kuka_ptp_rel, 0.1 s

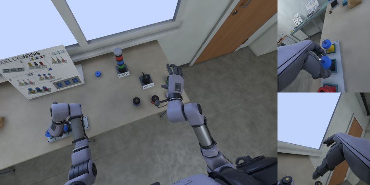R joints -19 14 140 148 50 -125, 456 -266 1124, 72 -13 -68, 57 -46 68, 96, tips 15 -12 123, 26 105 124, 5 106 125, -16 106 122, -40 102 103. L joints 15 5 76 -30 -106 110, 431 411 914, -1 0 -100, 45 -89 -1, 52, tips 15 -14 124, 24 -80 125, 5 -80 125, -11 -40 66, -27 -38 59. Torso joints 598. Base. Camera 213 -19 1685, 34 -12 -93, -34 -94 0

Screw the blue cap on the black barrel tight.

L: SET_thumb({thumb_x 0.0, thumb_y -1.0, thumb_z -0.2})
L: SET_index({index_x -0.4, index_y 1.5, index_z 0.0})
